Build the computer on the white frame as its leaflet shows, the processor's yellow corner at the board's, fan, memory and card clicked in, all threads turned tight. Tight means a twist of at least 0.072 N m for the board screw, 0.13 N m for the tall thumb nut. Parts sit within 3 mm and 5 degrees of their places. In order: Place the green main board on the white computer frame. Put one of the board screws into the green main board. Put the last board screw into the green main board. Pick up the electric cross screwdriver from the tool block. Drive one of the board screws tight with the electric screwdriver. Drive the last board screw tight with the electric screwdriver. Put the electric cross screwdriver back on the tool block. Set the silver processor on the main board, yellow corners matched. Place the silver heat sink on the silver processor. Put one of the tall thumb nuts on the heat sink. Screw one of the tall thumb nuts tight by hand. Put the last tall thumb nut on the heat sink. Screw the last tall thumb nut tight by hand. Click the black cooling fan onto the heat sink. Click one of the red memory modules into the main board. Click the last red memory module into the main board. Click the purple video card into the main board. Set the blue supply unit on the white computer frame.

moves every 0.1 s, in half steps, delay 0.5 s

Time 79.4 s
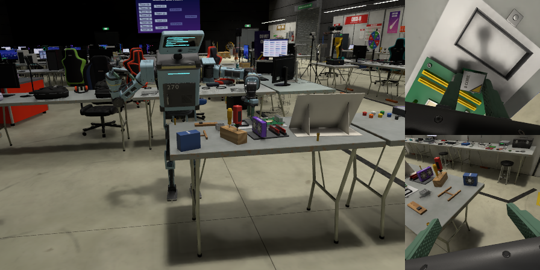C518 R363563794560536428429482432110e321614863 L593636784499600500461499592034e592570860

L552516497501514498500
L537514498
L519508500
L506504500500502500500
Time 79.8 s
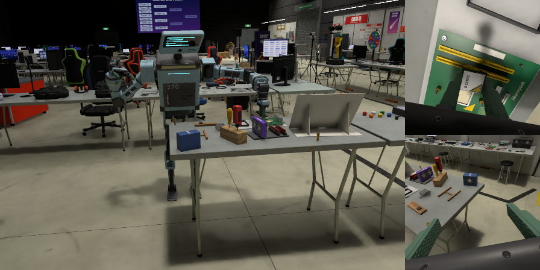C518 R363563794560536428429482432110e321614863 L612639784499600500482500598034e591570857

hold
hold
hold
hold
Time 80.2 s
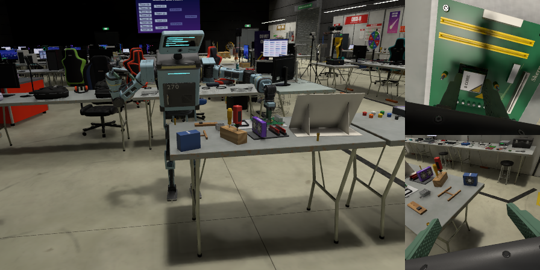C518 R363563794560536428429482432110e321614863 L619642784500600500487500599034e589572854

L500502500
L501506498500498500500
L501510498
L501510498
L498508499
L498508499
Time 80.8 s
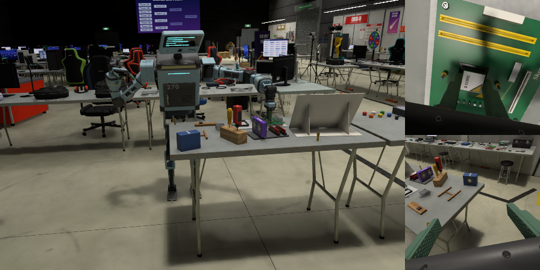C518 R363563794560536428429482432110e321614863 L619642784500600500487500599034e589572853

hold
hold
hold
L500502500499500502510
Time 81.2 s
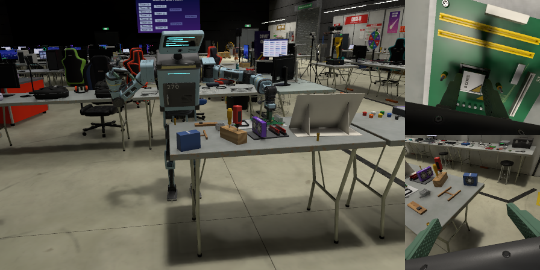C518 R363563794560536428429482432110e321614863 L619644783500600500487500599034e589573853

L500502500499500502508
L501504498500500500500
hold
L500496500
L500482500
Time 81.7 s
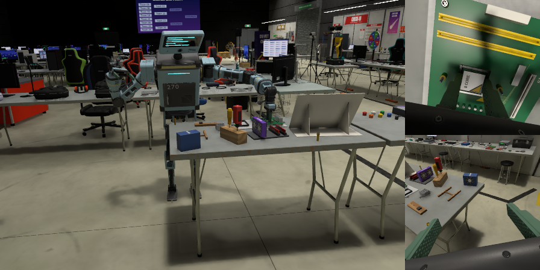C518 R363563794560536428429482432110e321614863 L619644784499600501486499599038e589573852

L498468499
L491462497500498500500
L473464493499492504500
L448466486499484508500
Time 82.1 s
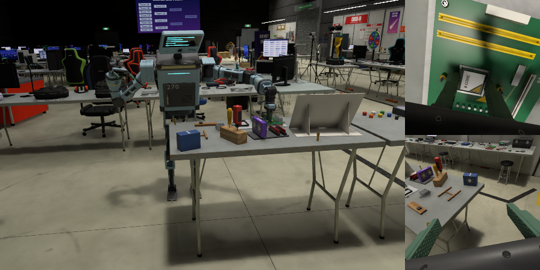C518 R363563794560536428429482432110e321614863 L619644783499600501487499599042e589573852

L432472482498474512500
L426478482497470514500
L428482483495468515500
L431486480494466517500
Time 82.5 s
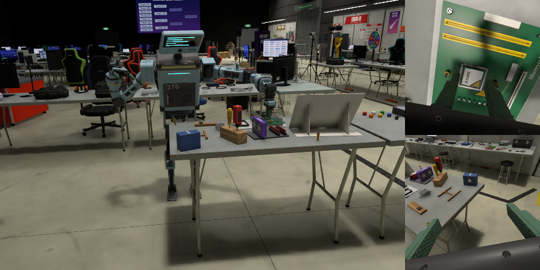C518 R363563794560536428429482432110e321614863 L616637783498600500484500599042e590570854

L433490481494466517500
L433492481493466514500
L436492482491466514500
L437492480489466513500e505496517
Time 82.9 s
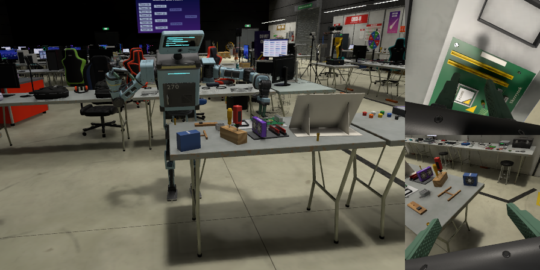C518 R363563794560536428429482432110e321614863 L599631778488599495460500592042e590569856

L437494480489468513500e504492512
L437494480489468513500
L439496481490466511500
L441498481488466511500
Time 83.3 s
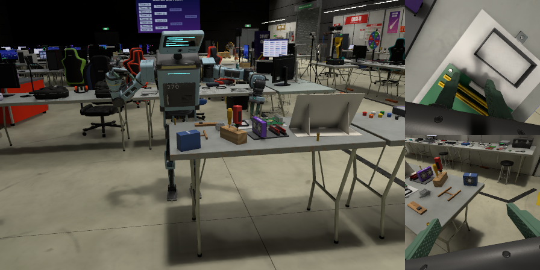C518 R363563794560536428429482432110e321614863 L584629773480597485438500578042e591569858

L440496479486466510500
L440496479486468510500
L440498479487468508500
L442500479485466507500
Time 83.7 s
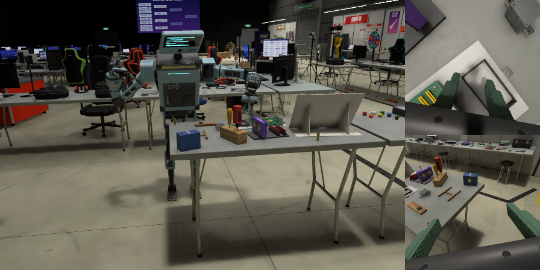C518 R363563794560536428429482432110e321614863 L573628769478594473422500563042e592569861

L442500479485466505500
L441502481485466505500
L440504479485466505500
L440504479484466503500
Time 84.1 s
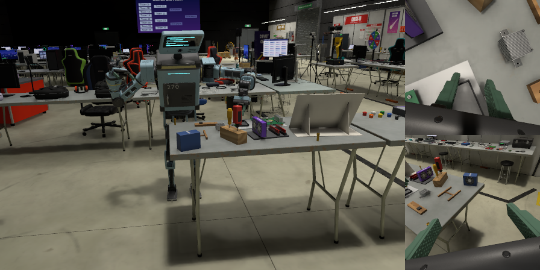C518 R363563794560536428429482432110e321614863 L558628764482588456408500539042e592570861

L438506478485466501500e481524453
L436508477485468501500e473528444
L439512481487474502500e469532444
L450516485491480501500
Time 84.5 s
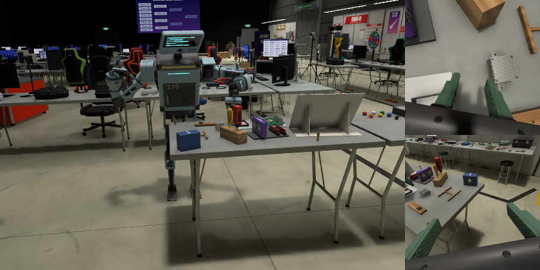C518 R363563794560536428429482432110e321614863 L546628760490583444401500517042e590573857

L467512491494488500500
L487504495
hold
L500500500
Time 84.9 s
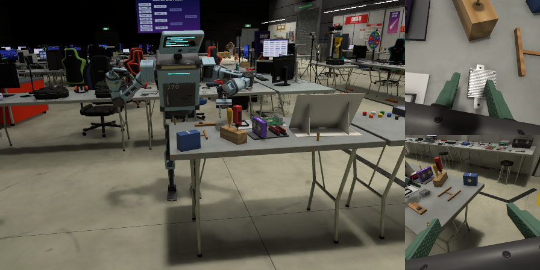C518 R363563794560536428429482432110e321614863 L533630755504576435400500494042e585579846

hold
L501504498500500500536
L503508497
L504510495502498501500
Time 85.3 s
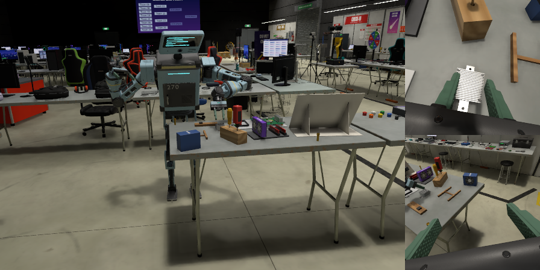C518 R363563794560536428429482432110e321614863 L528632754507574433401500489042e582582842

L504510495
L502516494
L500526494
L500534494
L500540494
